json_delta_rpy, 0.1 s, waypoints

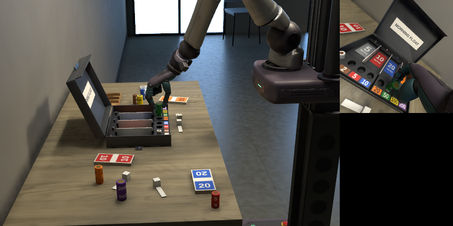R 498 -54 77, 2 0 -100, 100 0 2, 17, tips 15 30 124, 24 61 125, 6 62 125, -10 43 56, -22 42 51. Base. Camera 529 1523 671, -4 -93 -37, -100 5 -1

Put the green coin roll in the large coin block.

{"arm": {"position": {"x": 1.0, "y": -0.1, "z": -9.7}, "rotation": {"roll": -0.2, "pitch": 0.7, "yaw": -0.6}, "grip": 0.03, "thumb": {"thumb_x": 0.7, "thumb_y": 13.2, "thumb_z": -3.5}, "index": {"index_x": -1.5, "index_y": -5.9, "index_z": -2.0}, "middle": {"middle_x": -0.5, "middle_y": -5.7, "middle_z": -2.0}, "ring": {"ring_x": -0.3, "ring_y": -0.5, "ring_z": -0.5}, "little": {"little_x": 0.4, "little_y": 0.0, "little_z": 0.1}}, "base": {"forward": 0.7, "left": -0.5, "turn_left": 0.0}}
